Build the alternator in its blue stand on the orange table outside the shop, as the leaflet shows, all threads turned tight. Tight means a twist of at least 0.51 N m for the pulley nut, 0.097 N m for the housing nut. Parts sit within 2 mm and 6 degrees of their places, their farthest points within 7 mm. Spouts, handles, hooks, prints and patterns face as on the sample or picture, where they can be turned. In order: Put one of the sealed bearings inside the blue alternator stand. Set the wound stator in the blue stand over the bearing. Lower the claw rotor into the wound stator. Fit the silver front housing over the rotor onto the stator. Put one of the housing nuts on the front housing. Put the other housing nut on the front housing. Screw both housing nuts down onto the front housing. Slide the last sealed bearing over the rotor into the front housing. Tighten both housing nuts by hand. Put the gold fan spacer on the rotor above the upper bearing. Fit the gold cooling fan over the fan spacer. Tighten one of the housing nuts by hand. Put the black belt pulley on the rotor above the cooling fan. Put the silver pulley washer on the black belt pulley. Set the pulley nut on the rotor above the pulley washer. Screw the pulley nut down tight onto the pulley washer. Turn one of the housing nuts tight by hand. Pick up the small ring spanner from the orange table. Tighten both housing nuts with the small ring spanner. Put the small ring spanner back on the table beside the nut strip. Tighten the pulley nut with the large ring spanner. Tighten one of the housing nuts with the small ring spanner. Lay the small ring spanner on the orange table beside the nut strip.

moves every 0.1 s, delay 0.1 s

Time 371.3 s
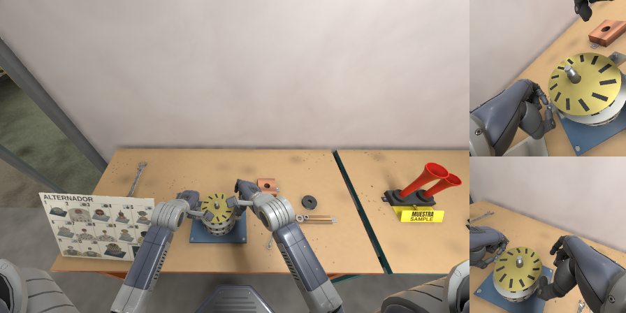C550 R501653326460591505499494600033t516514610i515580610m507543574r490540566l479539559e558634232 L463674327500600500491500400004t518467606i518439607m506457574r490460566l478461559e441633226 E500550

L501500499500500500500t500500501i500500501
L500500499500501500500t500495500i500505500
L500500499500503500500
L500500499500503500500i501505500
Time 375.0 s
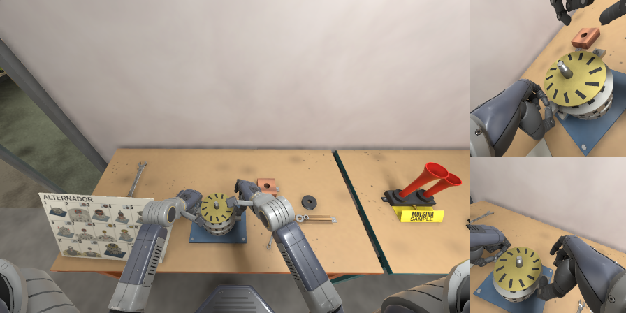C550 R501653326460591505499494600033t516514610i515580610m507543574r490540566l479539559e557634232 L463673327500600501468501405000t518465607i519444608m507456565r490458558l479459552e442633227 E500550

L500501499499518500500
L500500499500516500500t503478485i505521485l500500499
hold
Lt502477484i505522484m500499499r500499499
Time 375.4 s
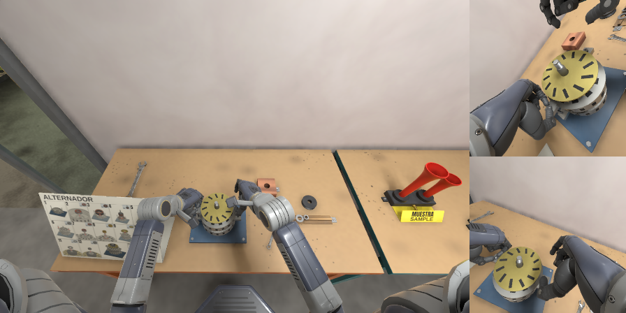C550 R501653326460591505499494600033t516514610i515580610m507543574r490540566l479539559e557634232 L463673327500600500452500412000t520465607i518444609m507456564r490458557l479459552e444634229 E500550

hold
L500501498
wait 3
L500499499
hold
hold
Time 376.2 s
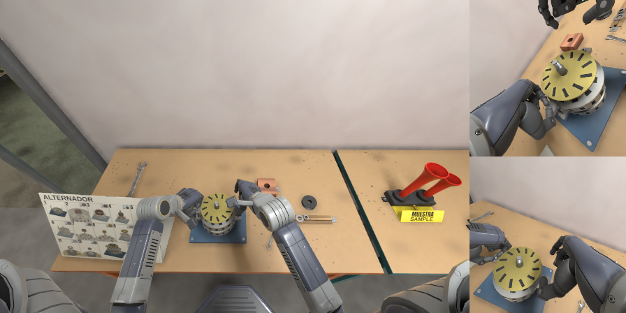C550 R501653326460591505499494600033t516514610i515580610m507543574r490540566l479539559e557634232 L463673327500600500451500413001t520465607i518444609m507455563r490457556l478459551e444634229 E500550

hold
L500501498t501481488i504518488
L500501498500501500500t500493497i501507497
Lt500501500i500499500
Lt500503500i500498500
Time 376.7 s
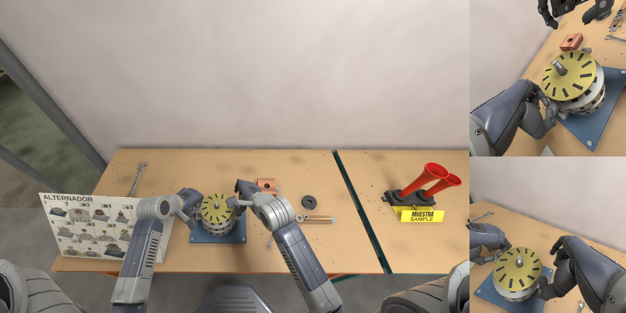C550 R501653326460591505499494600033t516514610i515580610m507543574r490540566l479539559e557634232 L463673327500600500451500413001t520465607i518444609m507455563r490457556l478459551e444634229 E500550

Lt500504500i499496500
Lt500505500i499495500
L500500499t499503500i499494500m500501505r500501502l500501501
Li500497499m500500506r500503504l500502505
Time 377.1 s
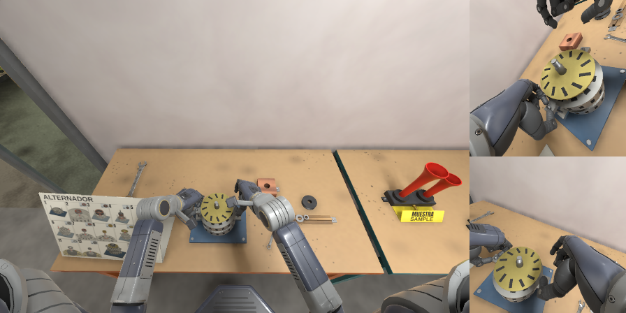C550 R501653326460591505499494600033t516514610i515580610m507543574r490540566l479539559e557634232 L463674327500600500450500413007t520469607i518439609m507455563r490457557l478459551e444634229 E500550

Lt498500499m500500506r500502506l500501504
Lm500500505l500501503
Lm500501505r500500502l501500502
Lr500500502
